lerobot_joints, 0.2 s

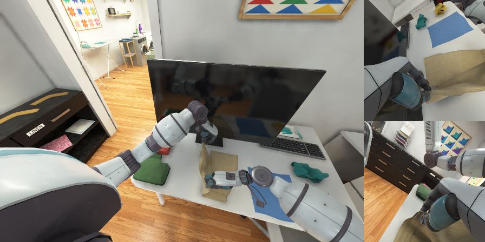R joints 48 50 -78 112 109 -42 -72, 386 -3 384, -9 37 -92, -22 90 38, 0, tips 22 52 152, 28 73 155, 5 69 154. L joints 35 25 -29 105 47 -92 -24, 605 110 456, -6 20 -98, -47 86 21, 0, tips 25 -55 151, 35 -71 155, 6 -62 152. Torso joints 569. Base. Head 25 43. Camera 102 35 1079, 66 31 -68, 43 -90 0
{"right_j1.pos": 48.2, "right_j2.pos": 49.5, "right_j3.pos": -77.8, "right_j4.pos": 112.0, "right_j5.pos": 108.5, "right_j6.pos": -41.6, "right_j7.pos": -72.4, "right_grip.pos": 0, "right_thumb_x.pos": 21.8, "right_thumb_y.pos": 52.3, "right_thumb_z.pos": 151.6, "right_index_x.pos": 27.6, "right_index_y.pos": 73.1, "right_index_z.pos": 154.6, "right_middle_x.pos": 5.3, "right_middle_y.pos": 69.0, "right_middle_z.pos": 154.1, "left_j1.pos": 35.0, "left_j2.pos": 25.3, "left_j3.pos": -29.0, "left_j4.pos": 105.4, "left_j5.pos": 46.7, "left_j6.pos": -91.8, "left_j7.pos": -23.9, "left_grip.pos": 0, "left_thumb_x.pos": 25.3, "left_thumb_y.pos": -54.8, "left_thumb_z.pos": 151.3, "left_index_x.pos": 34.9, "left_index_y.pos": -70.6, "left_index_z.pos": 155.3, "left_middle_x.pos": 5.7, "left_middle_y.pos": -62.2, "left_middle_z.pos": 151.6, "t1.pos": 568.5, "forward.pos": 0.0, "left.pos": 0.0, "turn_left.pos": 0.0, "pan.pos": 25.3, "tilt.pos": 42.8}

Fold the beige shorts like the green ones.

{"right_j1.pos": 48.2, "right_j2.pos": 49.5, "right_j3.pos": -77.8, "right_j4.pos": 112.0, "right_j5.pos": 108.6, "right_j6.pos": -41.6, "right_j7.pos": -72.5, "right_grip.pos": 0, "right_thumb_x.pos": 25.2, "right_thumb_y.pos": 81.0, "right_thumb_z.pos": 138.3, "right_index_x.pos": 28.8, "right_index_y.pos": 49.0, "right_index_z.pos": 144.6, "right_middle_x.pos": 6.3, "right_middle_y.pos": 58.8, "right_middle_z.pos": 149.1, "left_j1.pos": 39.2, "left_j2.pos": 23.1, "left_j3.pos": -32.1, "left_j4.pos": 101.4, "left_j5.pos": 46.7, "left_j6.pos": -93.8, "left_j7.pos": -26.3, "left_grip.pos": 0, "left_thumb_x.pos": 26.2, "left_thumb_y.pos": -82.6, "left_thumb_z.pos": 137.4, "left_index_x.pos": 29.0, "left_index_y.pos": -46.5, "left_index_z.pos": 144.1, "left_middle_x.pos": 6.1, "left_middle_y.pos": -58.1, "left_middle_z.pos": 149.2, "t1.pos": 568.6, "forward.pos": 0.1, "left.pos": 0.0, "turn_left.pos": 0.0, "pan.pos": 25.3, "tilt.pos": 42.8}
